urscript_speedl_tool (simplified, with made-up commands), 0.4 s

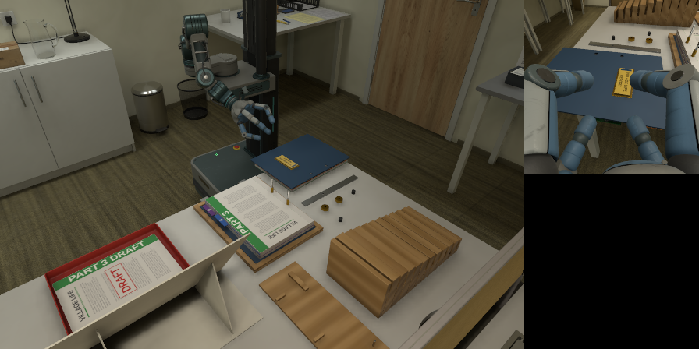R 3 737 1308, 72 33 -61, -63 67 -39, 63, tips 0 -41 158, 41 0 158, 0 41 157, -41 0 157. Base. Camera 1597, 0 59 81, 100 1 0

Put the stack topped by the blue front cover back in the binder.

speedl(in_tool([-0.114, -0.033, -0.041, -0.17, 0.35, 0.11]), a=5)
rq_move(154)
set_thumb([0.000, 0.000, 0.000])
set_index([0.000, 0.000, 0.000])
set_middle([0.000, 0.000, 0.000])
set_ring([0.000, 0.000, 0.000])
set_base([0.000, 0.000, 0.000])
